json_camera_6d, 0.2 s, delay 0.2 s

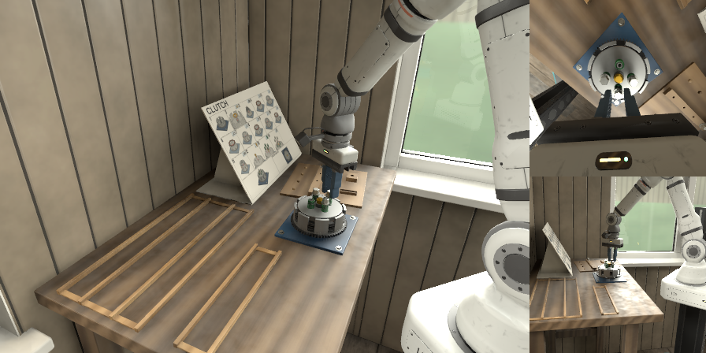R 161 34 853, -1 90 44, -46 -39 79, 21. Base. Camera 507, 1 -90 -44
{"arm": {"position": [0.161, 0.034, 0.853], "rotation": [-0.886, 0.198, -0.420, -0.464, -0.393, 0.794], "gripper": 0.021}, "base": [0.000, 0.000, 0.000]}

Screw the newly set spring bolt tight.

{"arm": {"position": [0.160, 0.034, 0.853], "rotation": [-0.354, 0.408, -0.842, -0.935, -0.163, 0.314], "gripper": 0.021}, "base": [0.000, 0.000, 0.000]}
